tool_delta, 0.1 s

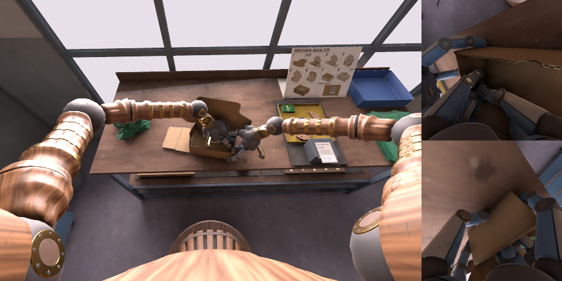R 124 880 504, -56 82 13, -80 -58 17, 42, tips 0 -22 180, 87 5 181, 0 39 126, -84 5 181. L 79 866 509, 48 87 -9, -75 35 -56, 0, tips 0 -27 160, 32 -8 189, -1 -33 188, -40 -3 188. Base. Head -2 59. Camera 909, 0 85 52, 100 0 0

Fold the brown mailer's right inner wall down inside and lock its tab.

R502493518499500500498t500498502i491498501m500494506r507498501 L503498504500502499500t500500499i528487502m500503500r486506504 B500500500
